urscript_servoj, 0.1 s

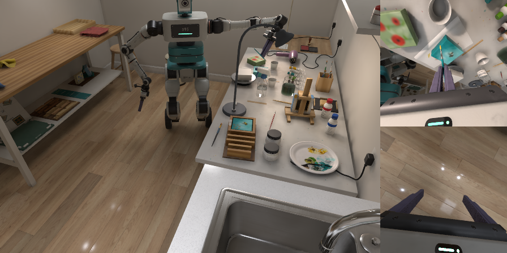R joints -27 53 -52 93 -4 -54 -20, 49 -427 345, 0 -34 -94, -100 0 0, 128. L joints 103 111 -83 90 -62 100 109, 288 545 885, 29 -46 -84, 84 54 0, 6. Torso joints 202. Base. Camera 2127 1 1651, -80 0 -60, 2 100 -2
servoj([-0.4655, 0.9244, -0.9154, 1.6230, -0.0649, -0.9459, -0.3481]) # right
rq_move(0) # right
servoj([1.7953, 1.9459, -1.4524, 1.5721, -1.0762, 1.7522, 1.8961]) # left
rq_move(243) # left
set_torso([0.202])
set_base([0.000, 0.000, 0.0000])

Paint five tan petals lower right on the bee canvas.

servoj([1.7978, 1.9337, -1.4805, 1.5517, -1.0384, 1.7176, 1.8813]) # left
rq_move(255) # left
